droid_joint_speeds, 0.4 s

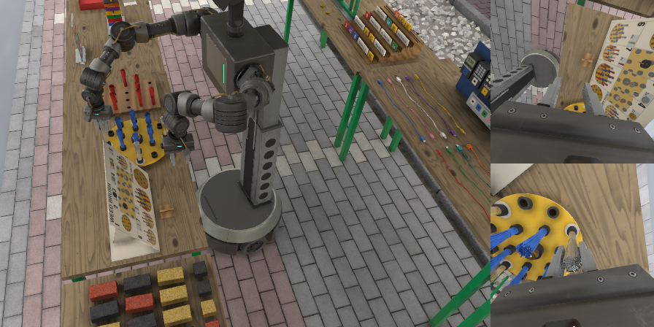R joints 92 7 -116 57 -69 15 78, 638 -154 960, 0 0 -100, 91 -42 0, 26. L joints 129 45 -128 129 -67 16 -113, 420 319 1123, 0 0 -100, 98 -19 0, 42. Torso joints 834. Base. Camera 703 1362 2343, -31 -58 -75, -90 43 4

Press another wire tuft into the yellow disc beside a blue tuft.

[-0.04, -0.01, -0.01, -0.03, 0.03, -0.02, -0.01, 0.88, 0.00, 0.00, 0.00, 0.00, 0.00, 0.00, 0.00, 0.62, 0.000, 0.000, 0.000, 0.000]
